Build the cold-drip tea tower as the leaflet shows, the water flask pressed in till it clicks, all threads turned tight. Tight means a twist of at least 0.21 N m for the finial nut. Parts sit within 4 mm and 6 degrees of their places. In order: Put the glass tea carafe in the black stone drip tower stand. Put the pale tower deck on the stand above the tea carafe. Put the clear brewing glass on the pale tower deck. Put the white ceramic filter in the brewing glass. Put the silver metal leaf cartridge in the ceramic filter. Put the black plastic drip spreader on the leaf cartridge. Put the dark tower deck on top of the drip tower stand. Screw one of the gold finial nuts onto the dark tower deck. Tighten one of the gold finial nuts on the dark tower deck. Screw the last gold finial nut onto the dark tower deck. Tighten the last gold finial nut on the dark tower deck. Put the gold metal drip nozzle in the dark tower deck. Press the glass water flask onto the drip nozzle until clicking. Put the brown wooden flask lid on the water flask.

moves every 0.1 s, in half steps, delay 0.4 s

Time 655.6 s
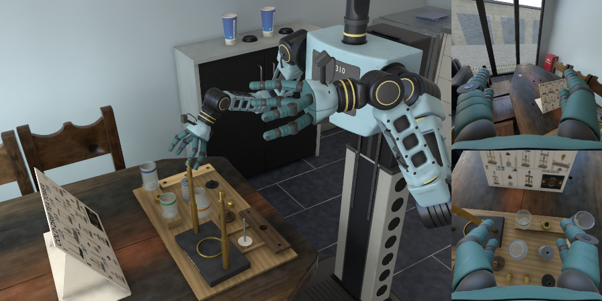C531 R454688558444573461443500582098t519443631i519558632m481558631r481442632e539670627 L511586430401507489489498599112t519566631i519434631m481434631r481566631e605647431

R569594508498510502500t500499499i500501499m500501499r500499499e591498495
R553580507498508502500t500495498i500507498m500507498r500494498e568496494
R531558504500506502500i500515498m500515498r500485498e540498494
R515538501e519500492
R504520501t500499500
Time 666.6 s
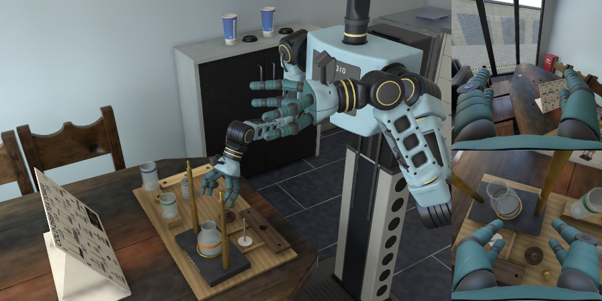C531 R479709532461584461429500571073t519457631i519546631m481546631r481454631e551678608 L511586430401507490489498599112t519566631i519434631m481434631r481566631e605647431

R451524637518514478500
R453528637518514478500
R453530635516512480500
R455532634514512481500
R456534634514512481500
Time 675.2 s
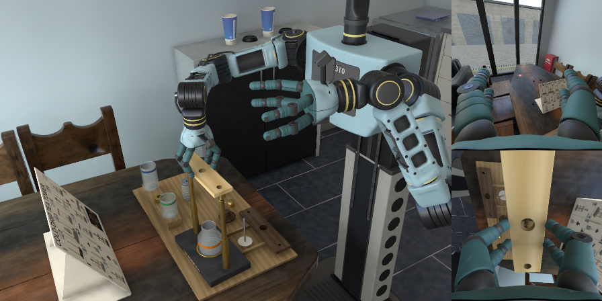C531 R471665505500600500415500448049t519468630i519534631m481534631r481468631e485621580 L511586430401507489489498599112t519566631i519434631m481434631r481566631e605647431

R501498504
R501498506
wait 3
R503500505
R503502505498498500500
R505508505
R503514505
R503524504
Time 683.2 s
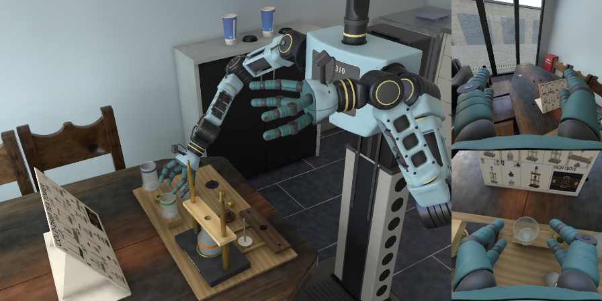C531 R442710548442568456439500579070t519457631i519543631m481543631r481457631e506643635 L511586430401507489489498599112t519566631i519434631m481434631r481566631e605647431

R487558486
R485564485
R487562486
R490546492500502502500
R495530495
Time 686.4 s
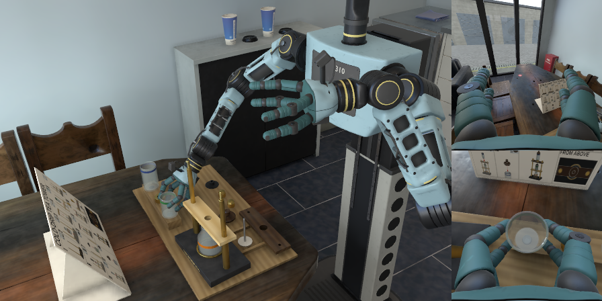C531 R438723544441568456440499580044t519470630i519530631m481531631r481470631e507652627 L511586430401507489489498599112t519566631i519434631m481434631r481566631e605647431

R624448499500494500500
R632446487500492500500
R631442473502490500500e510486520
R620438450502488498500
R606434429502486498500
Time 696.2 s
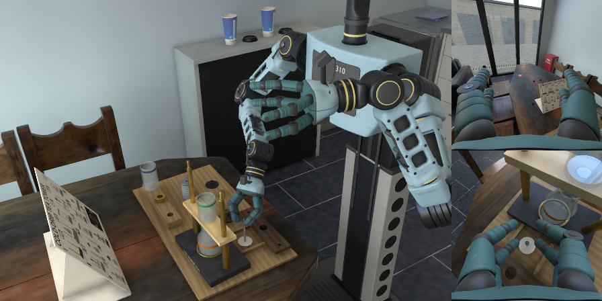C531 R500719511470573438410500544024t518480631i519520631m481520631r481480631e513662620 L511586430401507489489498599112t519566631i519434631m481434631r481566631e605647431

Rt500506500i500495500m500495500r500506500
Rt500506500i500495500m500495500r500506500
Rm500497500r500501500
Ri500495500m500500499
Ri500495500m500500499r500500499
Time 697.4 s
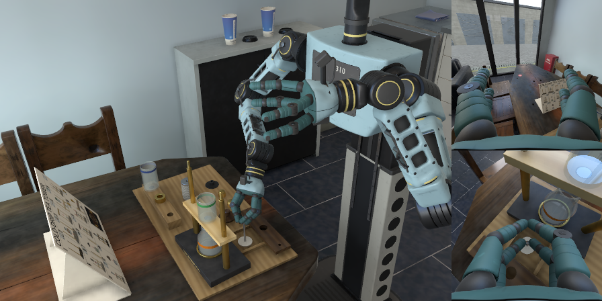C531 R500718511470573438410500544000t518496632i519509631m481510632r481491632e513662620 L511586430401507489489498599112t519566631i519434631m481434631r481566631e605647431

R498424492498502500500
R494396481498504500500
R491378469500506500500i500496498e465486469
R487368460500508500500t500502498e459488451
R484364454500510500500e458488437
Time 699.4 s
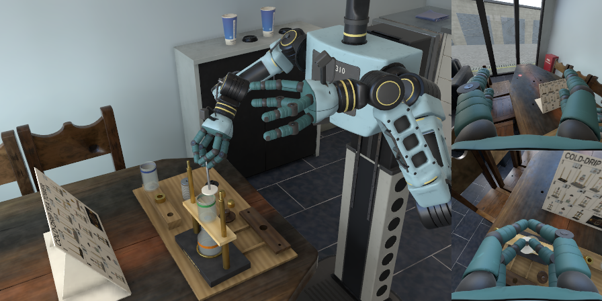C531 R474657499457573447422500563000t518496630i519509630m481510632r481491632e493648597 L511586430401507490489498599112t519566631i519434631m481434631r481566631e605647432

hold
hold
hold
hold
R500502502
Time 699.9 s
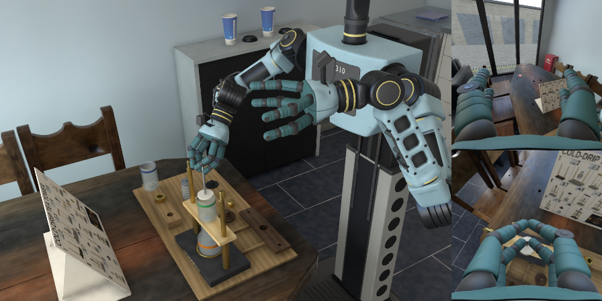C531 R472661500456573448423500564000t518496630i519509630m481510632r481491632e495650600 L511586430401507489489498599112t519566631i519434631m481434631r481566631e605647431

R500508502
R500514502
R500516502
R503520504
R503526504
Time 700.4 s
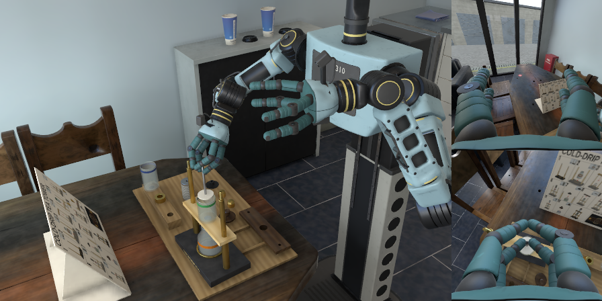C531 R472661500456573447423500564000t518496630i519509630m481510632r481491632e495650600 L511586430401507489489498599112t519566631i519434631m481434631r481566631e605647431

R503536504e506508511
R500546502e508510511
R500554502e511514512
R502558502e515516511
R502556502e514516509
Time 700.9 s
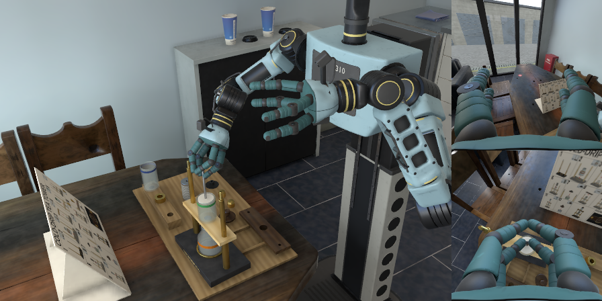C531 R472665500456573448423500564000t518496630i519509630m481510632r481491632e496651601 L511586430401507489489498599112t519566631i519434631m481434631r481566631e605647431

R502550502
R502540502
R500526502
R500514502
hold
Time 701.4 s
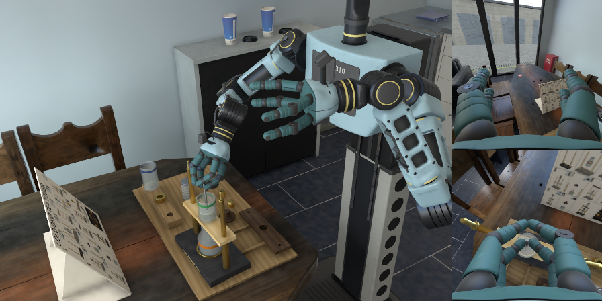C531 R472676500456573448423500564000t518496630i519509630m481510632r481491632e498654603 L511586430401507489489498599112t519566631i519434631m481434631r481566631e605647431

hold
hold
hold
Rt500497500i500501499m500498498r500502498
Rt500488501i500509500m500505499r500494499
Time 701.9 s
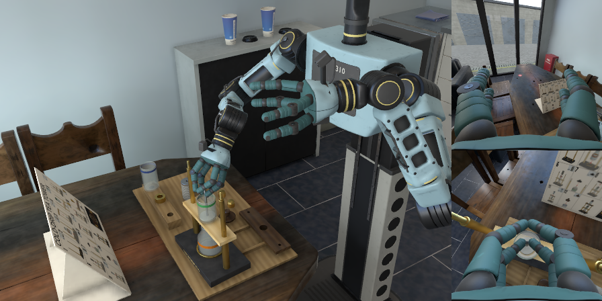C531 R472680500456573448423500564000t518496630i519509630m481510632r481491632e499655604 L511586430401507489489498599112t519566631i519434631m481434631r481566631e605647431

Rt500483501i500513501m500510500r500489500
Ri500512501m500511500r500488500
Rm500507500r500492500
Ri500503500
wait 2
Rt500501500i500499500
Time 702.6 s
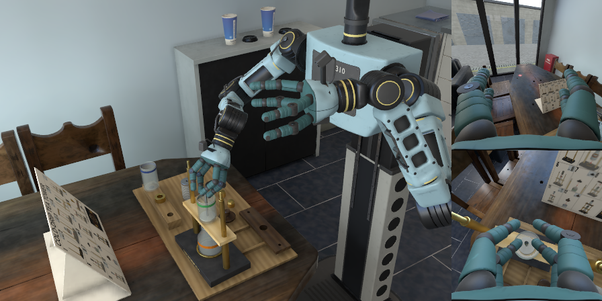C531 R472680500456573447423500564022t518481631i519519631m481518631r481483631e499655604 L511586430401507489489498599112t519566631i519434631m481434631r481566631e605647431

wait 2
R508488511
R517474521
R527450541500502500500
R534428562500504500500t500494500i500506500m500506500r500494500
R522416583500510500500t500483500i500517500m500517500r500483500e491468555
R500418596500518500500e491460565
R462436600500526500500e494458567
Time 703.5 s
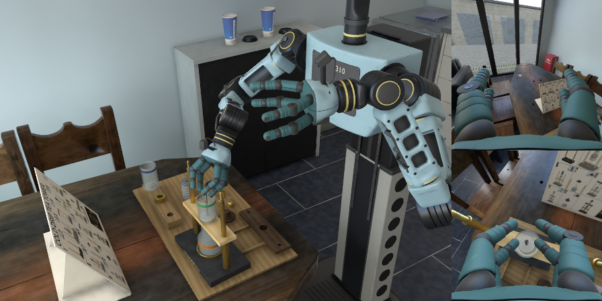C531 R473679501456573447423500564026t518479631i519521631m481521631r481479631e499655605 L511586430401507490489498599112t519566631i519434631m481434631r481566631e605647431

R429460601500534500500e500462567
R413492602500538500500e511468571
R410520607500538500500
R425550610500536500500
R440570615500532502500
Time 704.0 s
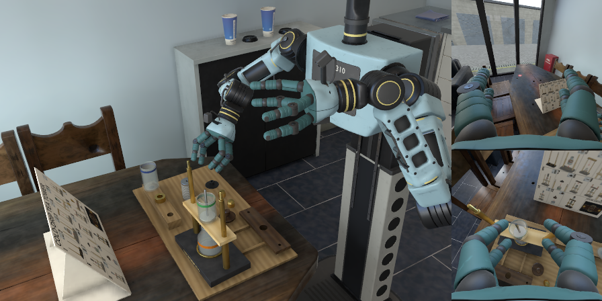C531 R475665516452572450428500570056t518463631i519536631m481535631r481464631e498649615 L511586430401507490489498599112t519566631i519434631m481434631r481566631e605647432

R459584615500530502500
R469594615500528502500
R478598611500524502500e541454569
R486604609500522502500
R492606608500520502500
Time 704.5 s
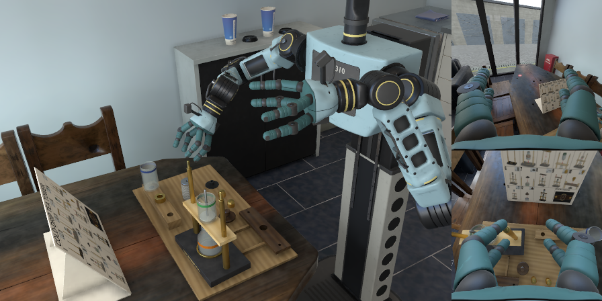C531 R459669536442572463447501585059t518462631i519537631m481537631r481462631e503643631 L511586430401507490489498599112t519566631i519434631m481434631r481566631e605647431

R496608607500520500500
R497610605500520500500
R498610598500518500500e533506520
R494608577502514500500e540540508
R491602555502510500500e544566497
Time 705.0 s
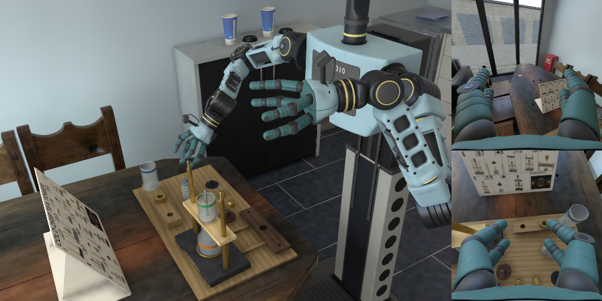C531 R453689558436572473462501593059t518462631i519537631m481537631r481462631e511635645 L511586430401507490489498599112t519566631i519434631m481434631r481566631e605647431

R490580531e539566490
R493554516e530554488
R495528505
R498512502
hold
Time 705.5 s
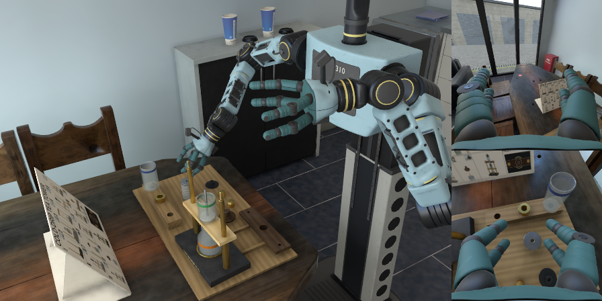C531 R451710575433572480472501596059t518462631i519538631m481537631r481462631e518637649 L511586430401507490489498599112t519566631i519434631m481434631r481566631e605647431

hold
hold
hold
hold
R502498500
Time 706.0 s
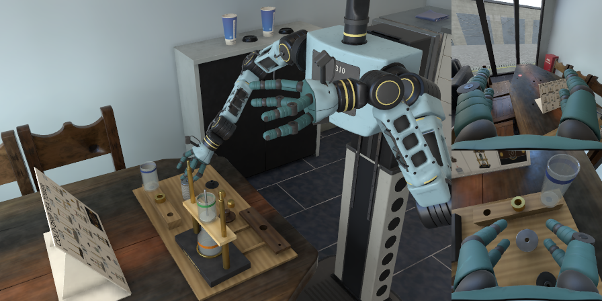C531 R450717577433572481474500596059t518462631i519538631m481537631r481462631e522644647 L511586430401507489489498599112t519566631i519434631m481434631r481566631e605647431

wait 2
R498512498
R493524497e518536486
R489530498e523544481
R491526498500500502500
R494516499
R498508500
hold
Rt500506500i500494500m500494500r500506500
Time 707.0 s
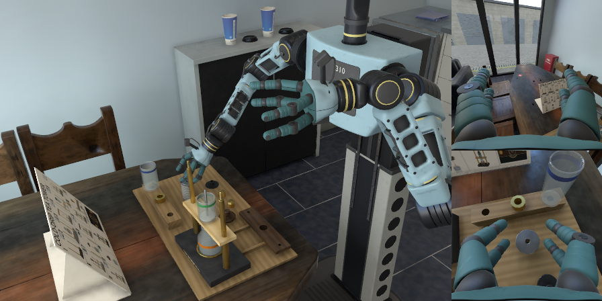C531 R449720577433572481474500596059t518462631i519538631m481537631r481462631e523648645 L511586430401507489489498599112t519566631i519434631m481434631r481566631e605647431

Rt500512500i500488500m500488500r500512500
Rt500512500i500488500m500488500r500512500
Rt500503499i500496499m500496499r500504499
Rt500505498i500491498m500491498r500509498
Rt500507498i500488497m500486497r500514497
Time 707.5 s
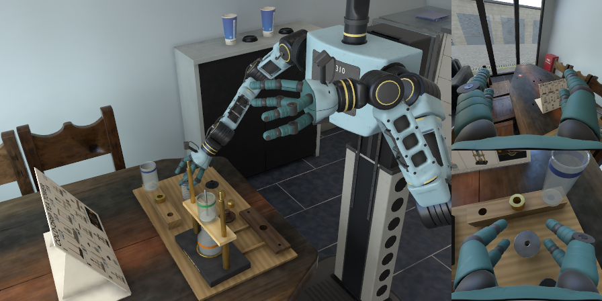C531 R448722577432571482474500596058t518463631i519537631m481537631r481463631e525651644 L511586430401507489489498599112t519566631i519434631m481434631r481566631e605647431

Rt500509498i500486497m500484496r500516496
Ri500491498
hold
Rt500495502i500509503m500496500r500504500
hold
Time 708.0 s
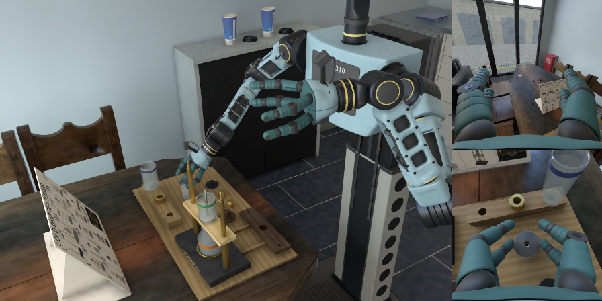C531 R448722577432571482474500596030t518476630i519523630m481528631r481472631e525651644 L511586430401507489489498599112t519566631i519434631m481434631r481566631e605647431

Rt500495502m500495501r500505501
Rm500493500r500507500
hold
Rm500492499r500508499
R502492500m500491498r500509499
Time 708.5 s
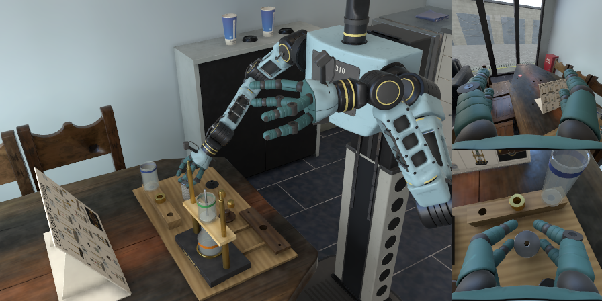C531 R448722577432571482474500596026t518478630i519520630m481529631r481471631e525651644 L511586430401507489489498599112t519566631i519434631m481434631r481566631e605647431

R502478498m500490498e509502504
R509458486500498500500m500489498r500510498e517506505
R524436466500492500500e531516502
R535418444500488500500m500488497r500511497e526520497
R546406425500484500500r500512497
R549398412500482500500m500487497
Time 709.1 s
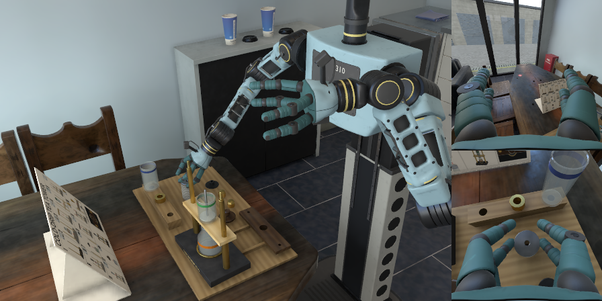C531 R448721577432571482474500596032t518476631i519524631m481528632r481472632e525650644 L511586430401507489489498599112t519566631i519434631m481434631r481566631e605647431

R551396403500480500500m500486496r500513496
R550396400500478500500r500514496
R550396398498476500500m500485496e463520461
R548394396498476500500m500485496r500515496e454524448
R546394396498476500500e450528435
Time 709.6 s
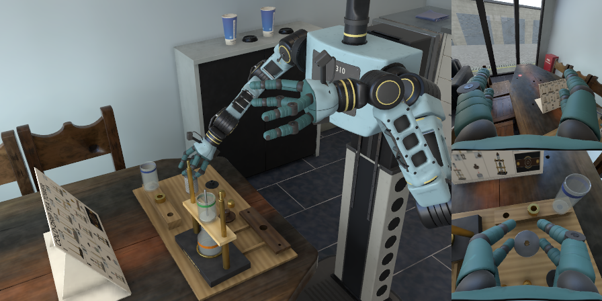C531 R454706566434572477467500594032t518476631i519524631m481528632r481472632e529653644 L511586430401507489489498599112t519566631i519434631m481434631r481566631e605647431

R543396393500476500500m500484495r500516495e444532418
R539396392500474500500m500483495r500517495
R534398389500474500500
R532398387500472500500m500482495r500518495
R527400386498472500500
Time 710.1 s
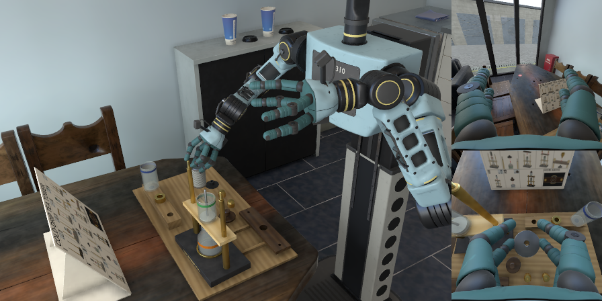C531 R464686546438571467453500588032t518476631i519524631m481528632r481472632e522657636 L511586430401507489489498599112t519566631i519434631m481434631r481566631e605647431

R523402383498470500500m500481494r500519495
R515410387498470500500e442478377
R510420390500470500500m500480494r500520494e448468386
R505446407500474500500r500521494
R501482428498480500500m500479494
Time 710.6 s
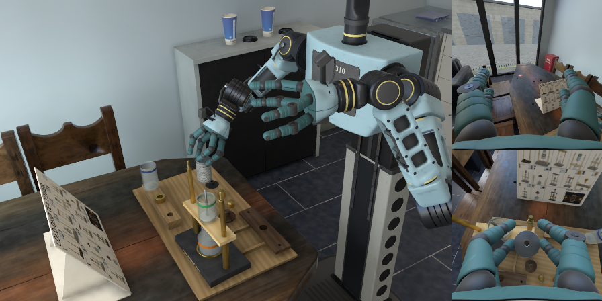C531 R471666524445571457439500579032t518476631i519524631m481527631r481472631e510662614 L511586430401507489489498599112t519566631i519434631m481434631r481566631e605647431

R501512455r500522494
R499528478498494500500m500478493r500522493
R499526494r500523493
Rm500477493
Rr500524493
